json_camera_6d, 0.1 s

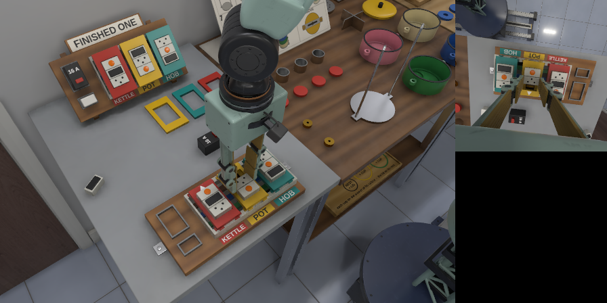R 28 51 804, -1 62 79, -80 47 -38, 42. Base. Camera 747, 1 -61 -79
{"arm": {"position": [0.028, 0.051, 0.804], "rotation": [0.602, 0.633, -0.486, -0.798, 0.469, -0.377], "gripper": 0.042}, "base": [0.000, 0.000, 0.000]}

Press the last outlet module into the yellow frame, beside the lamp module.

{"arm": {"position": [0.028, 0.061, 0.816], "rotation": [0.602, 0.634, -0.485, -0.798, 0.470, -0.376], "gripper": 0.033}, "base": [0.000, 0.000, 0.000]}
